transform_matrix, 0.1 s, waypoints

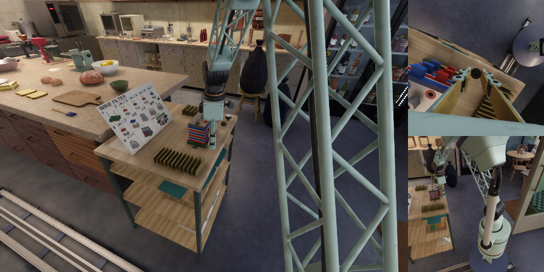R 693 -42 927, 1 0 -100, -93 37 0, 30. Base. Head -16 37. Camera 63 186 1465, 77 -23 -60, -28 -96 0
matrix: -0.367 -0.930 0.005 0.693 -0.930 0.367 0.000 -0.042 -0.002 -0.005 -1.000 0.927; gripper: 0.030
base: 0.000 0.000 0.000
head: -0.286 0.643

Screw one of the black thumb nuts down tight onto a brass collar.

matrix: -0.253 -0.967 0.002 0.716 -0.967 0.253 0.002 -0.046 -0.003 -0.002 -1.000 1.013; gripper: 0.026
head: -0.284 0.643
